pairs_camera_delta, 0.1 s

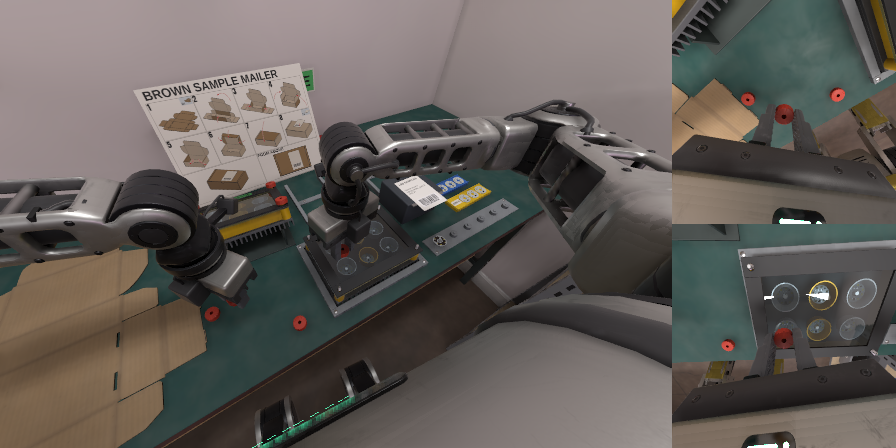R 13 48 438, 0 64 77, 77 -49 41, 24. L -172 121 376, 0 65 76, 93 29 -24, 24. Base. Head -23 50. Camera 463, 0 -64 -77

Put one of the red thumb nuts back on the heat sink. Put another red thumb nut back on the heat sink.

R: position x=+57 y=-8 z=+6 rotation rx=+0.0 ry=-1.2 rz=-2.2 grip=-5 | L: position x=+33 y=-34 z=+28 rotation rx=+0.5 ry=-18.3 rz=-22.5 grip=-6 | base forward=+0 left=+0 turn_left=+0.0
